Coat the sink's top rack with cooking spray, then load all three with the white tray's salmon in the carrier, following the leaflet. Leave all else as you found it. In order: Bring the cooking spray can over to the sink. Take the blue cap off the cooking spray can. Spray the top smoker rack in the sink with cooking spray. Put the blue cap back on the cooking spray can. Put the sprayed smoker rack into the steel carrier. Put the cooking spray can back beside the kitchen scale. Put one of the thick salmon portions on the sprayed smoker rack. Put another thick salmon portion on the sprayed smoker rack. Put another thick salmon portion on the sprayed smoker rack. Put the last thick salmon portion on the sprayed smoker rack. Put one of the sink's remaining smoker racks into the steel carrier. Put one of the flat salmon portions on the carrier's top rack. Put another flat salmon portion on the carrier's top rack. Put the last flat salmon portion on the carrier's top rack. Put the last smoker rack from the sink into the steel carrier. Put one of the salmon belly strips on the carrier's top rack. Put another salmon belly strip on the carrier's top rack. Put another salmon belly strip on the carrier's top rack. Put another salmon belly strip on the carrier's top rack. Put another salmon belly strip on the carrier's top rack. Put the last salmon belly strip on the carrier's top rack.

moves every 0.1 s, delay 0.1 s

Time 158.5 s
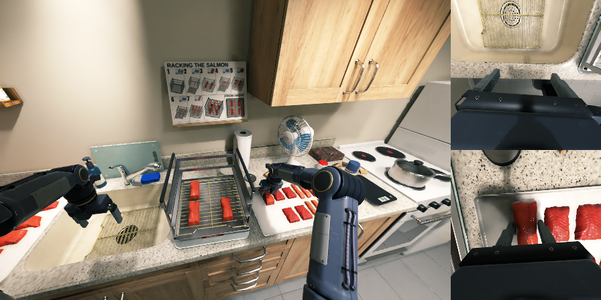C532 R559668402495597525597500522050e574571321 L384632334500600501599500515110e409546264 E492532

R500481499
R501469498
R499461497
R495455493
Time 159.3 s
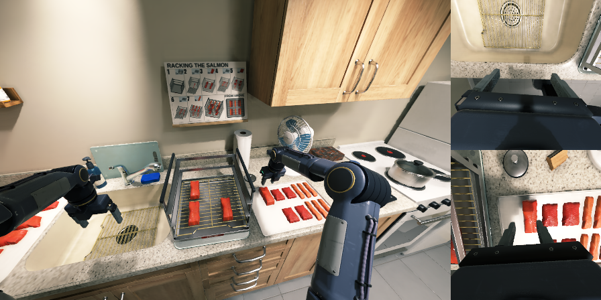C532 R556640398495597525597499523044e574558310 L384632334500600501599500515110e409546264 E492532

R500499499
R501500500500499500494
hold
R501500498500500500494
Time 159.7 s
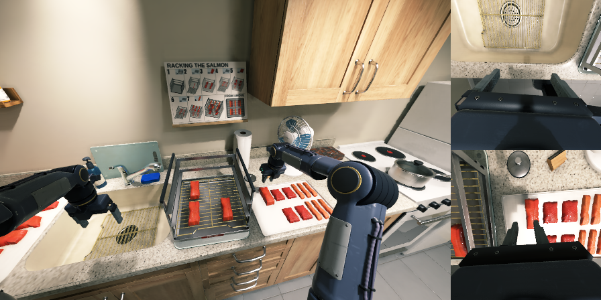C532 R555637397495597525597499523032e573556309 L384632334500600501599500515110e409546264 E492532

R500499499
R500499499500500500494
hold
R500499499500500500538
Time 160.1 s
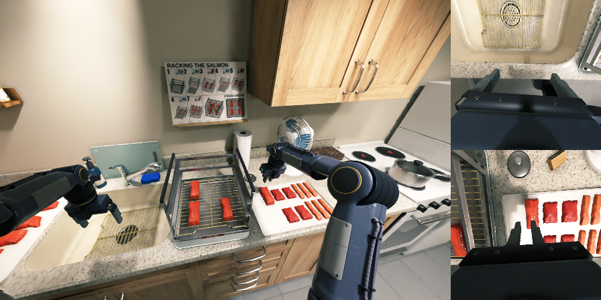C532 R555637397495597525597499523020e573556309 L384632334500600501599500515110e409546264 E492532

hold
hold
hold
hold
hold
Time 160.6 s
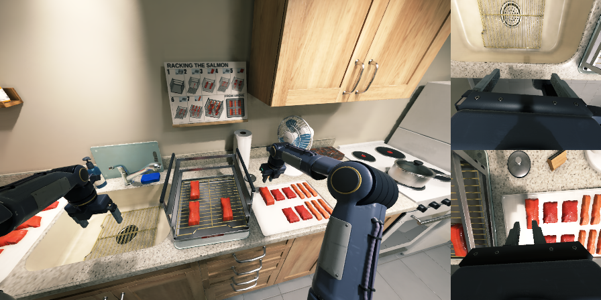C532 R555637397495597525597499523032e573557309 L384632334500600501599500515110e409546264 E492532

hold
hold
R501500499
R503509500
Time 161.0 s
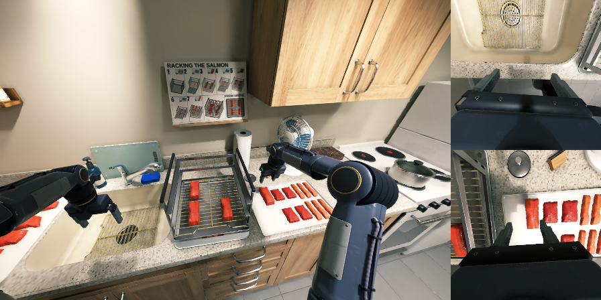C532 R555637397495597525597499523058e573557309 L384632334500600501599500515110e409546264 E492532

R506522501
R509530503
R509530503
R508530503
